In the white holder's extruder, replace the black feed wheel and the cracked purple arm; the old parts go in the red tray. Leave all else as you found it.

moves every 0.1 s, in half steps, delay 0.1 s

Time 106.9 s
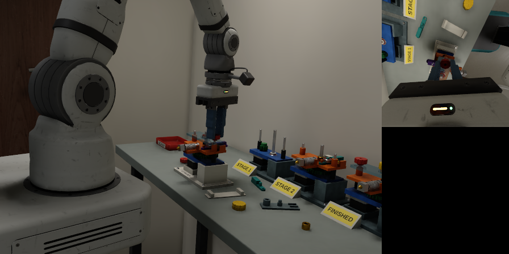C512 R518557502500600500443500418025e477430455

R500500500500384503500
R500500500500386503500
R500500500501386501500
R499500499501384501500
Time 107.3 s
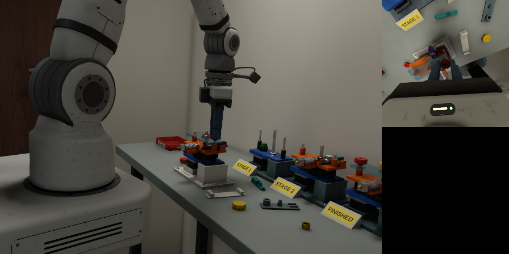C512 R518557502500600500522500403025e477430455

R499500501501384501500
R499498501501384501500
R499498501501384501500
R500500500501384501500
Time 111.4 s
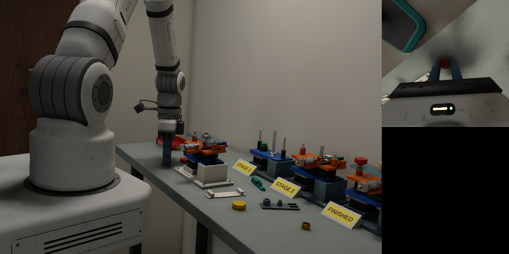C512 R487585539500600499504501600025e472449491

hold
R500500500
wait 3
R500500500500500500510
hold
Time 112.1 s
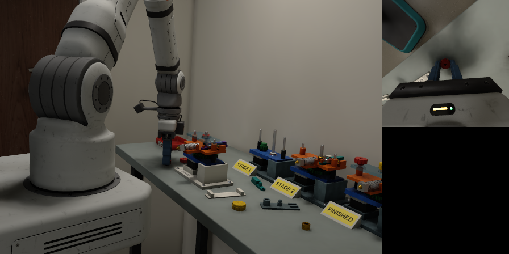C512 R487585539500600499504501600025e472449491

hold
hold
R501492499500502500500
R503472497500506500500
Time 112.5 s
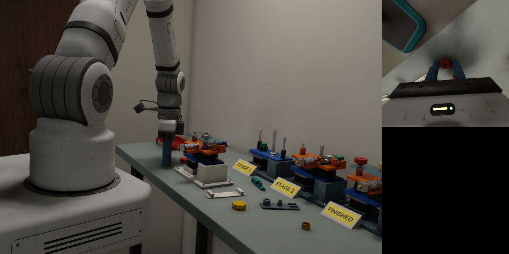C512 R487585539500600499504501600035e472449492

R510448490501512499500
R520428478501526499500
R532414470500540500519
R539408463499550501500
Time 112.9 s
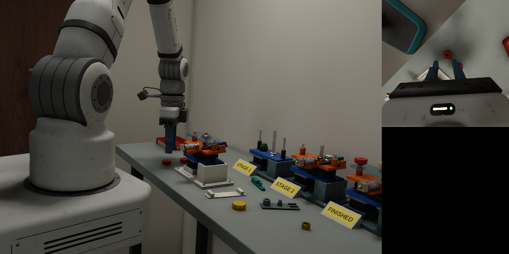C512 R490574536501600500518500598035e471443484

R542406460500554500500
R544406456500554500500
R548422452499560499500
R558464445497572500500
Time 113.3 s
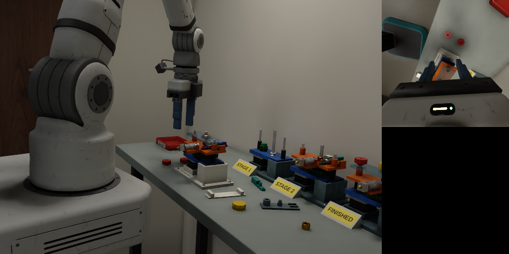C512 R499554527500600501554499584054e470433468

R561504445499574501500
R548526455500560500500
R529526470499538499500
R512514486499518499500
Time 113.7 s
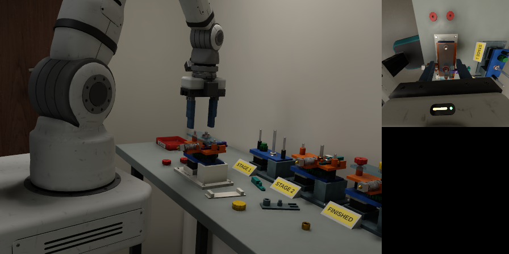C512 R510555517500600501587500550054e473431461

hold
hold
hold
R499510501
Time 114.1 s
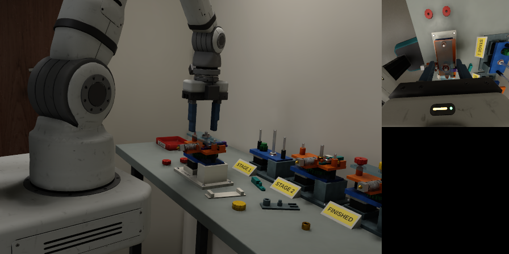C512 R511556516500600500589500546054e475431461

R499522501
R499528501
R500526500
R500518500
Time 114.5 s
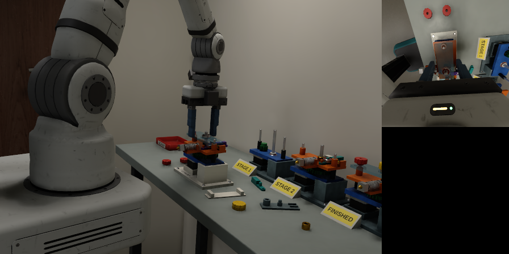C512 R511560516500600500589500546054e476433464

R500510500
R500506500
R500502500
hold
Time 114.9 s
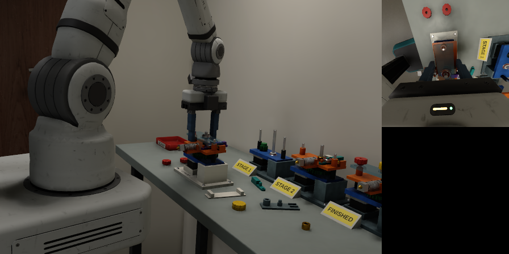C512 R511562517500600500589500546054e477434465

R500498500500500500460
R500500500500500500460
R500500500500500500460
R500500500500500500460
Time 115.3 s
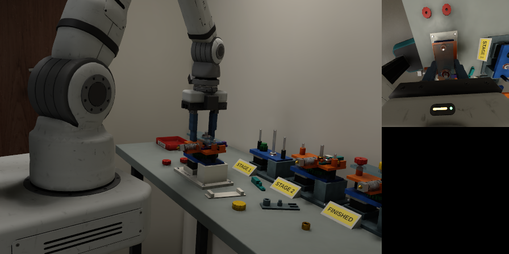C512 R511562517500600500589500546042e477434466

R500500500500500500490
R500500500500500500490
R500500500500500500490
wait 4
R500496500
R500494500
R500492500
R500490500
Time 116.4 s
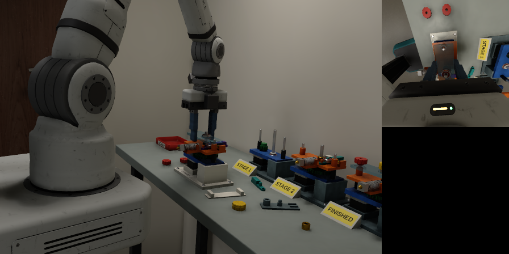C512 R511562517500600500589500546041e477434465

hold
hold
hold
R500488500
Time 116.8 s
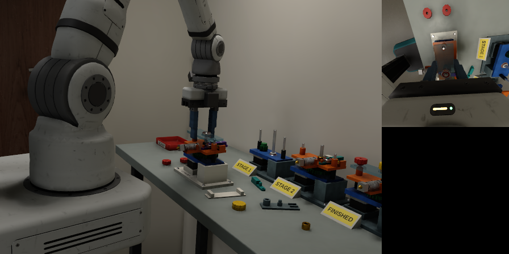C512 R511560517500600500589500546041e476433465

R499476499
R499462499
R502456496500504500500
R512462481500530500500
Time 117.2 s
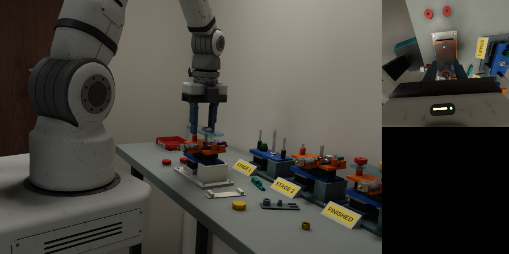C512 R510555516500600500589500546041e474431460

R521474461499560499500
R527484447497582500500
R530488441500590500500
R531490437500594500500
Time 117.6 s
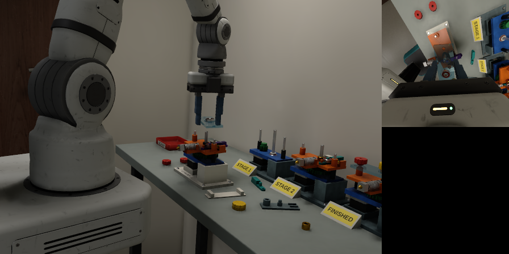C512 R514550510500600500599500510041e473429455

R531494437499594499500
R531510440497590500500
R528530443499586499500
R524564450499574499500
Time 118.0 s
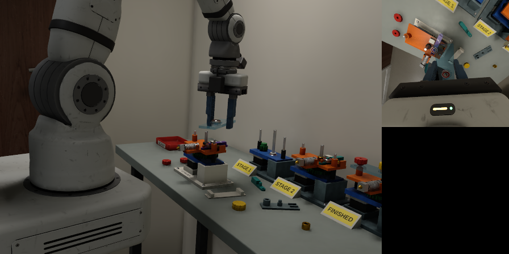C512 R522550495500600500580500440041e475427449

R520590460499560499500
R518602467500552500500
R515596469500546500500
R511580476500536500500
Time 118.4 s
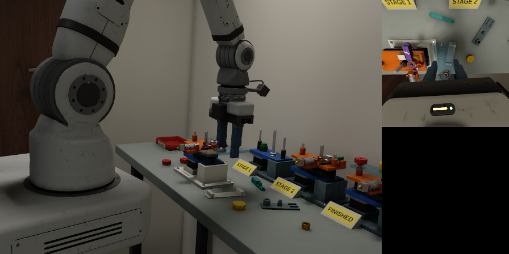C512 R526567488500600500550500413041e485432454

R508560485499524499500
R503532492
hold
hold
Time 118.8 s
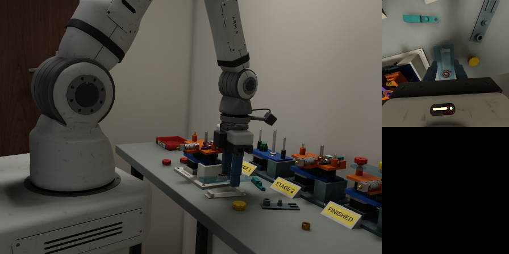C512 R528580484500600499533499405041e495438459

hold
R500510500501500499500
R501520499503500497500
R501524499
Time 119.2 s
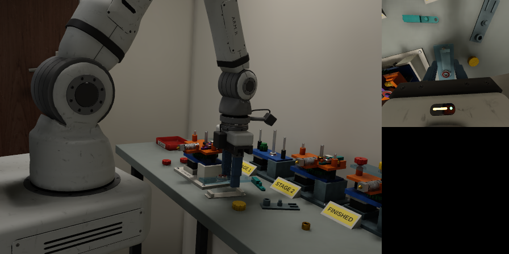C512 R528580484501600500533500406041e495438459

R500522500
R500518500
R500514500
hold
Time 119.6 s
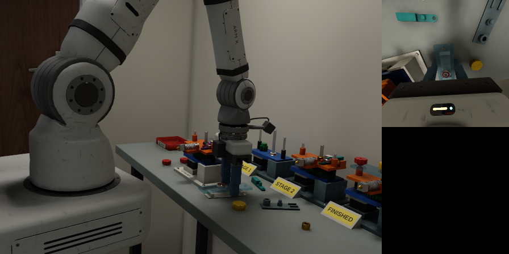C512 R528585484501600501533500406041e498441462

hold
hold
R500500500500500500500
hold
